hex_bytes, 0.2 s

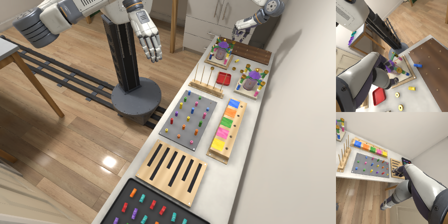R -54 428 601, 0 100 0, 61 0 -79, 96, tips 15 -12 123, 21 106 124, 4 106 125, -13 107 122, -28 104 102. L 412 575 925, 0 100 -1, 92 0 -40, 14, tips 15 -26 125, 15 -68 125, 7 -43 74, -10 -40 66, -22 -39 59. Base. Camera 1517, 3 81 58, 100 -4 0

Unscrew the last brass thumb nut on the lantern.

80080080080080080000080080080080080080080080080080080080080080080085679685680D7F3A91D92800800800800800800800800800800800800800800800800800800
